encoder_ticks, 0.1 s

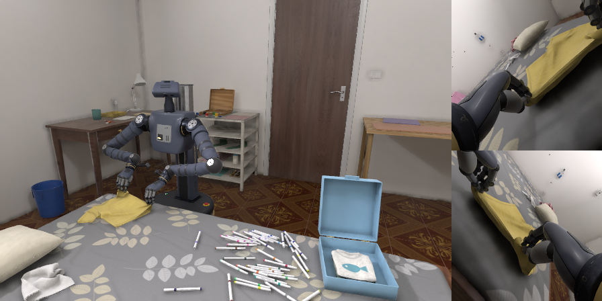R joints 35 46 -82 133 -12 -71 65, 410 -86 77, 34 0 -94, 86 42 30, 0, tips 16 48 121, 22 57 125, 4 55 124, -12 51 122, -28 53 109. L joints 47 49 -98 129 -16 -76 90, 425 129 52, 33 0 -94, -93 17 -33, 0, tips 14 -49 121, 20 -56 125, 4 -56 124, -12 -52 122, -28 -54 109. Torso joints 373. Base. Camera 1508 1233 791, -84 -46 -28, -48 88 0
2448,2573,1117,3558,1915,1242,2785,0,16,48,121,22,57,125,4,55,124,-12,51,122,-28,53,109,2580,2605,934,3514,1864,1188,3075,0,14,-49,121,20,-56,125,4,-56,124,-12,-52,122,-28,-54,109,373,0,0,2048

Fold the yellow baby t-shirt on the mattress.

2407,2574,1098,3574,1828,1226,2797,0,21,80,99,19,33,114,5,45,119,-12,51,122,-28,53,109,2553,2607,922,3523,1802,1169,3086,0,21,-80,100,19,-34,114,5,-45,120,-12,-52,122,-28,-54,109,373,0,0,2048
